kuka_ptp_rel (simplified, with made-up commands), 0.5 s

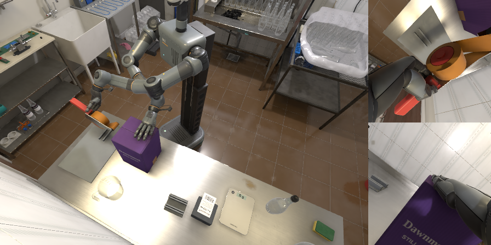R joints 62 6 -89 86 -9 -62 93, 494 277 249, 40 26 -88, 76 45 48, 26, tips 51 105 74, 33 143 96, 6 153 101, -22 144 97. L joints 80 15 -88 71 37 -77 -64, 712 -31 316, 90 43 -12, 2 22 97, 15, tips 20 -29 123, 25 -62 126, 6 -59 124, -14 -58 120. Torso joints 821. Base. Camera 706 819 1195, -38 -42 -83, -79 62 4

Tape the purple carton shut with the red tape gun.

R: GRIP(26.1)
R: SET_index({index_x -0.1, index_y -0.6, index_z 1.4})
L: PTP_REL {A1 -2.98, A2 -6.92, A3 -4.64, A4 -10.58, A5 0.95, A6 1.20, A7 -3.65}
L: GRIP(0.4)
L: SET_thumb({thumb_x -1.3, thumb_y -0.1, thumb_z 0.0})
